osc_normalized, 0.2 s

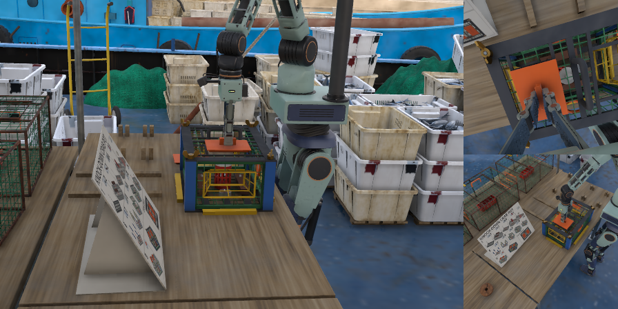R 307 353 198, -1 -1 -100, 0 -100 1, 11. Base. Camera 508 2008 681, -12 -94 -31, -99 11 4

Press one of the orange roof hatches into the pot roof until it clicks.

[-0.002, -0.003, -0.048, 0.000, 0.000, 0.000, 1.00, 0.000, 0.000, 0.000]
